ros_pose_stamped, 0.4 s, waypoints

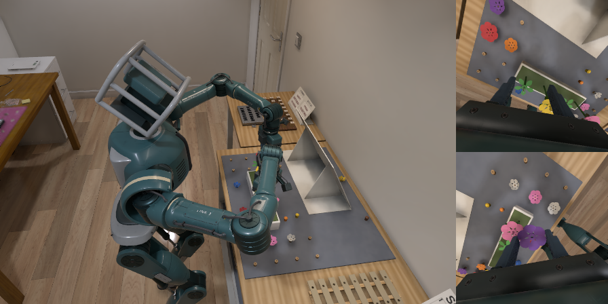R 418 -128 189, 0 0 -100, -74 -67 1, 53. L 490 120 184, 1 0 -100, 29 -96 0, 66. Base. Camera 174 -807 1000, 12 76 -64, 99 -14 2
right_pose: {position: {x: 0.4179, y: -0.1285, z: 0.1889}, orientation: {x: 0.914, y: -0.406, z: -0.001, w: 0.002}}
right_gripper: {position: 0.0529}
left_pose: {position: {x: 0.4904, y: 0.1197, z: 0.1845}, orientation: {x: 0.989, y: 0.145, z: 0.003, w: 0.002}}
left_gripper: {position: 0.0656}
base: {forward: 0.0000, left: 0.0000, turn_left: 0.000}

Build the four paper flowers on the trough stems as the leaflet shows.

right_pose: {position: {x: 0.4471, y: -0.0456, z: 0.1841}, orientation: {x: 0.875, y: -0.484, z: 0.001, w: 0.001}}
right_gripper: {position: 0.0499}
left_pose: {position: {x: 0.5054, y: 0.2147, z: 0.1485}, orientation: {x: 0.978, y: 0.208, z: 0.002, w: 0.002}}
base: {forward: -0.0002, left: 0.0000, turn_left: 0.000}
